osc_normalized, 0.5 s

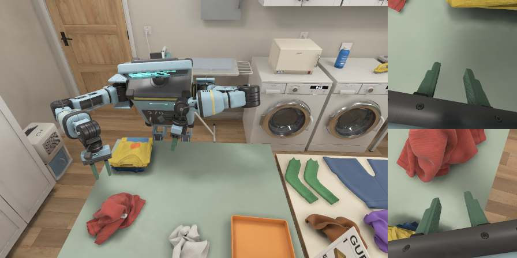R 604 -183 124, 30 14 -94, 45 -89 1, 40. L 424 104 140, 25 -21 -94, -96 2 -26, 40. Base. Camera 1200 262 869, -78 -6 -62, -7 100 -1

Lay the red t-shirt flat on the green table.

[0.344, -0.065, -0.120, 0.147, -0.017, -0.449, 0.27, 0.000, 0.000, 0.000, 0.000, 0.000, 0.000, 0.27, 0.000, 0.000, 0.000]
